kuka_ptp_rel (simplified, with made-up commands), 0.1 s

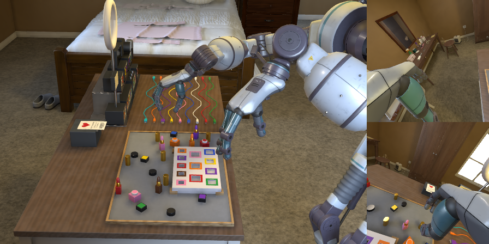R joints 37 68 -18 117 35 -71 68, 675 -468 184, 16 7 -98, 87 -49 11, 43, tips 22 26 153, 34 90 154, 9 90 154. L joints 97 48 -52 109 51 -105 63, 749 258 431, 0 0 -100, -94 -34 0, 119, tips 22 14 152, 30 -130 154, 6 -130 154. Torso joints 485. Camera 1245 1067 962, -34 -82 -46, -93 38 2

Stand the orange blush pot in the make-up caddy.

R: PTP_REL {A1 0.12, A2 -1.04, A3 -0.15, A4 -0.04, A5 -0.42, A6 -2.05, A7 -1.04}
R: GRIP(43.5)
